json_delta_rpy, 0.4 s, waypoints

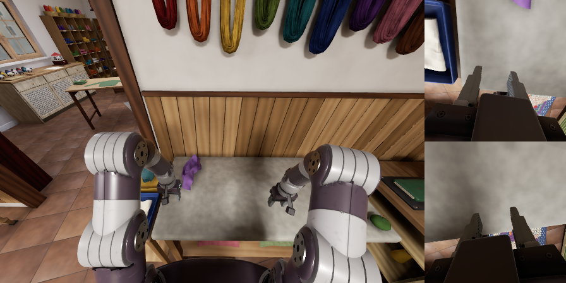R 386 -302 967, 8 1 -100, 0 -100 -1, 50. L 406 200 977, 2 0 -100, -7 -100 0, 45. Base. Camera 39 11 1629, 78 0 -63, 0 -100 1

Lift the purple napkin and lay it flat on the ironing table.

{"right": {"position": {"x": 0.4, "y": -0.1, "z": -0.2}}, "left": {"position": {"x": 55.1, "y": -32.3, "z": -15.1}, "rotation": {"roll": -0.2, "pitch": -1.2, "yaw": -28.4}}}
